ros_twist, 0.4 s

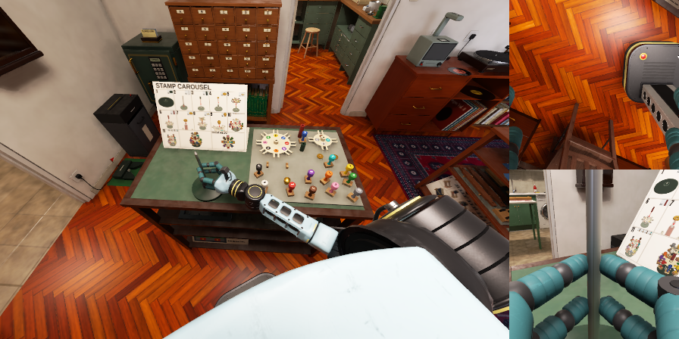R 544 -26 117, 83 56 -1, 56 -83 1, 4, tips 19 -10 131, 19 10 130, -19 10 131, -19 -11 131. L 292 451 398, 0 0 -100, 0 -100 0, 112, tips 19 66 131, 19 -66 131, -19 -66 131, -19 66 131. Base. Head -26 52. Camera 119 -31 622, 55 -27 -79, -44 -90 0

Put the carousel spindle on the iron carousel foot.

right_twist: {linear: {x: 0.001, y: -0.008, z: 0.000}, angular: {x: 0.02, y: 0.01, z: -0.01}}
right_gripper: {position: 0.017}
right_thumb: {thumb_x: 0.000, thumb_y: -0.046, thumb_z: 0.008}
right_index: {index_x: 0.000, index_y: 0.044, index_z: 0.011}
right_middle: {middle_x: 0.000, middle_y: 0.047, middle_z: 0.011}
right_ring: {ring_x: 0.000, ring_y: -0.045, ring_z: 0.009}
left_twist: {linear: {x: 0.000, y: 0.001, z: 0.000}, angular: {x: 0.00, y: 0.00, z: 0.00}}
left_gripper: {position: 0.112}
left_thumb: {thumb_x: 0.000, thumb_y: 0.000, thumb_z: 0.000}
left_index: {index_x: 0.000, index_y: 0.000, index_z: 0.000}
left_middle: {middle_x: 0.000, middle_y: 0.000, middle_z: 0.000}
left_ring: {ring_x: 0.000, ring_y: 0.000, ring_z: 0.000}
cmd_vel: {linear: {x: 0.000, y: 0.000}, angular: {z: 0.000}}
head: {pan: 0.00, tilt: 0.00}
